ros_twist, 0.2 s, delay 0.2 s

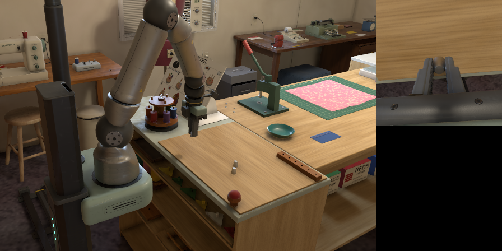R 396 98 100, 0 0 -100, 1 -100 0, 16. Base. Camera -342 -1039 786, 48 76 -44, 85 -52 3

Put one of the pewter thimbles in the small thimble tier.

twist: {linear: {x: 0.041, y: 0.228, z: 0.063}, angular: {x: 0.00, y: 0.00, z: 0.00}}
gripper: {position: 0.000}
cmd_vel: {linear: {x: 0.000, y: 0.000}, angular: {z: 0.00}}
